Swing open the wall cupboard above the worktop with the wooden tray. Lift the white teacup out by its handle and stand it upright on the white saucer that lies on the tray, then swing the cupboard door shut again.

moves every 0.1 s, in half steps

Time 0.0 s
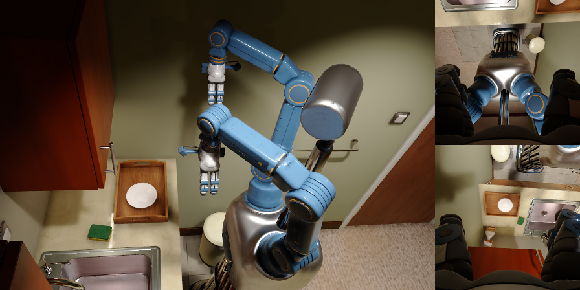C548 R524702500500600500515500401115t500428616i515570617m485570617e592673475 L522715414500600500485500599115t500572616i515429617m485429617e583673369

hold
R500502500 L500502500
R500510500e500510500 L500510500e500510500
R500520500e500522500 L500520500e500522500
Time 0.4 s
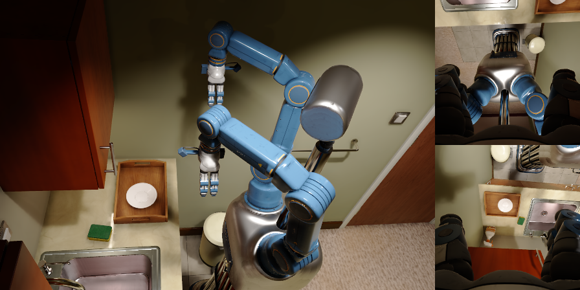C548 R524703500500600500515500401115t500428616i515570617m485570617e593674475 L522716414500600500485500599115t500572616i515429617m485429617e583674368

R502530499e500534500 L500530500e500534500
R502538499e500540500 L500538500e500540500
R501546502e502542499 L503546501e502542499
R501550502e504540498 L503550501e501540497
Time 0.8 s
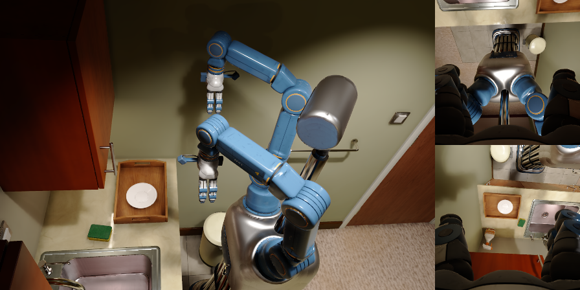C548 R524714500500600500515500401115t500428616i515570617m485570617e593682475 L522726414500600500485500599115t500572616i515429617m485429617e583682368

R500546500e502540499 L500546500e499540498
R499540498e500540500 L500540500e500540500
R500538500e500540500 L500538500e501540502
R500540500e500540500 L500540500e500540500
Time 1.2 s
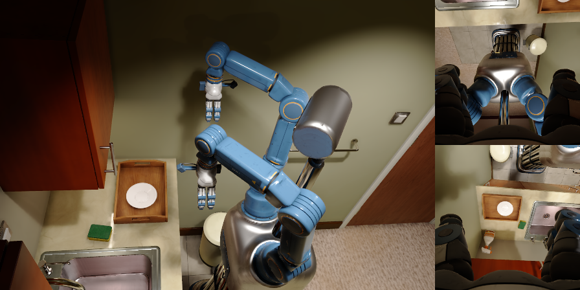C548 R524723500500600500515500401115t500428616i515570617m485570617e593691475 L522736414500600500485500599115t500572616i515429617m485429617e583691368

R502542499e502540499 L502542499e500540500
R502538499e500540500 L502538499e500540500
R500538500e500540500 L500538500e500540500
R500538500e498540501 L500538500e500540500
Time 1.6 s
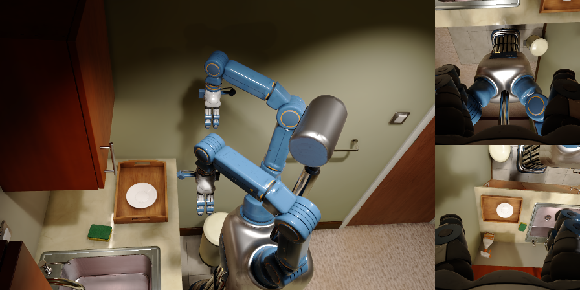C548 R524732499500600500515500401115t500428616i515570617m485570617e593700474 L522745414500600500485500599115t500572616i515429617m485429617e583700368

R500540500e500540500 L500540500e500540500
R501536502e500540500 L500538500e500540500
R503536501e500540500 L500538500e500540500
R502538499e500540500 L503538501e500540500
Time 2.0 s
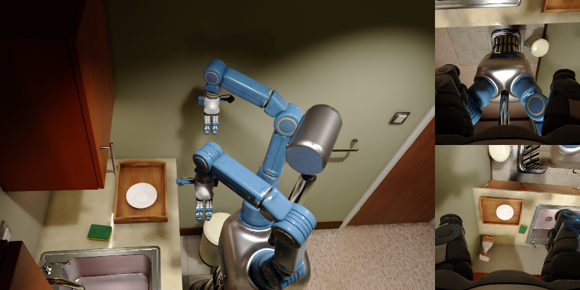C548 R524741500500600500515500401115t500428616i515570617m485570617e593709475 L522754414500600500485500599115t500572616i515429617m485429617e583709368

R500542500e500540500 L503540501e500540500
R500542500e500540500 L500540500e500540500
R500540500e500540500 L500538500e500540500
R500536500e500540500 L500538500e500540500
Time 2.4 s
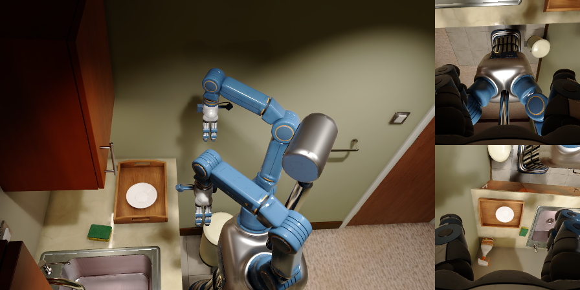C548 R524750500500600500515500401115t500428616i515570617m485570617e593718474 L522762414500600500485500599115t500572616i515429617m485429617e583718368

R500538500e500540500 L500538500e500540500
R500536500e498540501 L500536500e500540500
R500526500e496540502 L500528500e499540503
R500516500e496528502 L500516500e501526502
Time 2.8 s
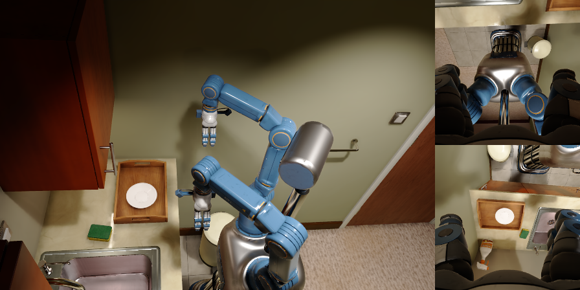C548 R524757500500600500515500401115t500428616i515570617m485570617e593727475 L522770414500600500485500599115t500572616i515429617m485429617e583727368

hold
hold
L502502499
hold
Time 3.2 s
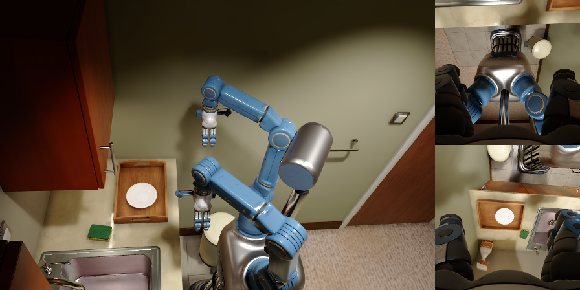C548 R524757500500600500515500401115t500428616i515570617m485570617e592728475 L522770414500600500485500599115t500572616i515429617m485429617e583728369

hold
R495500496496504500500t500501500i500497500m500497500
R491498491493510499500t500508500i500492500m500492500
R483496489489516501500t500512500i500488500m500488500
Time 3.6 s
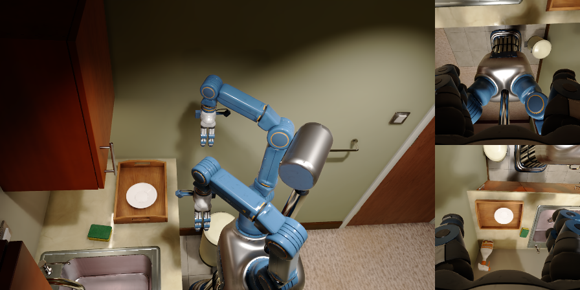C548 R523757499500600497511497401115t500430616i515567618m485567618e591728476 L522770414500600500485500599115t500572616i515429617m485429617e583728369

R477496485485522501500t500511500i500489500m500489500
R474496480482526500500t500510499i500490499m500490499
R471496479480528501500t500510499i500490499m500490499
R470496477480528501500t500511500i500489500m500489500
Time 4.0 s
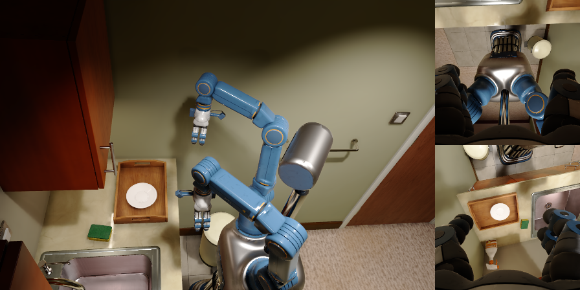C548 R516756494497598483489482402086t500445616i515553617m485553617e586729479 L522770414500600500485500599115t500572616i515429617m485429617e583728368

R470494477480530501500t500511500i500488500m500488500
R471494479479530499500t500512500i500488500m500488500
R471496479479530499500t500511500i500488500m500488500
R471496479478530500500t500512500i500488500m500488500
